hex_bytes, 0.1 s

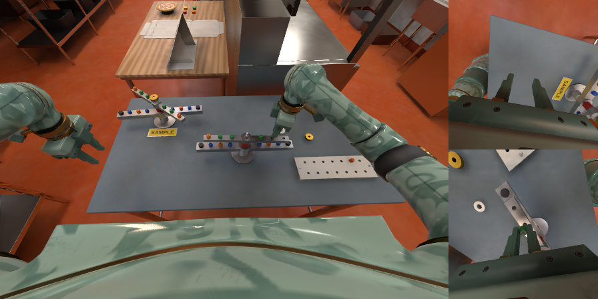R 190 455 348, -5 100 0, -32 -1 -95, 15. L -404 429 238, 2 100 0, -4 0 100, 39. Base. Camera 616, 0 86 51, 100 0 0

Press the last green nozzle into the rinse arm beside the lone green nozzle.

800800800800800800FFF800800800800800800A48800800800
